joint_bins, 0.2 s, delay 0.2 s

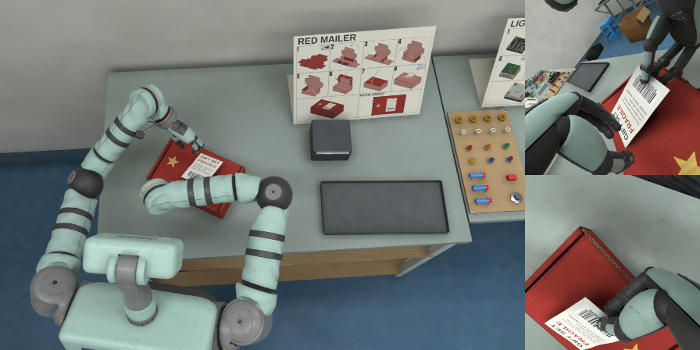R joints 118 35 -77 114 118 -124 -16, 510 -16 119, 86 -28 -42, -40 14 -91, 0, tips 11 32 104, 17 39 104, 4 41 104. L joints 92 28 -27 67 132 -123 -5, 604 18 133, -6 -2 -100, 21 98 -3, 27, tips 13 -20 104, 18 -59 105, 4 -59 105. Torso joints 89. Base. Camera 70 -272 1395, 36 5 -93, 15 -99 1

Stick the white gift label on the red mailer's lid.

127 128 128 128 127 128 128 0 128 128 128 128 128 128 128 128 128 129 116 125 117 124 129 120 86 128 128 128 128 128 128 128 128 128 128 128 128 128
